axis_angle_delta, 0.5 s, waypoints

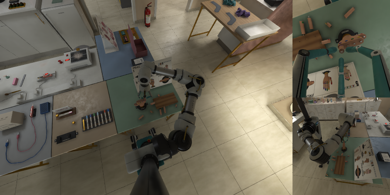R 448 -130 216, -3 2 -100, 75 66 -1, 27, tips 0 -20 200, 17 10 199, -17 10 200. Base. Camera 116 -27 1001, 37 -13 -92, -34 -94 0

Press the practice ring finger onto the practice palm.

position: 0.0 0.0 13.0; gripper: 2.7; thumb: 0.0 0.1 0.0; index: 0.0 0.0 0.0; middle: 0.0 0.0 0.0
base: 0.0 0.0 0.0
